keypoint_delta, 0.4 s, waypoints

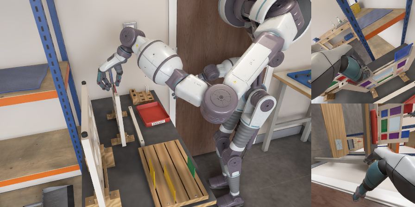R 160 794 1412, -45 69 57, -78 1 -62, 119, tips 21 -14 152, 30 130 154, 6 130 154. L -220 488 969, 1 100 10, 98 -3 21, 18, tips 32 -40 154, 31 -74 155, 6 -84 155. Base. Camera 774, -2 53 85, 100 4 0

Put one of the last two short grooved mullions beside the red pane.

R501500500t500500500i500500500m500500500 L507506496483501491511499502t502482494i499515495m500500500 B499500500
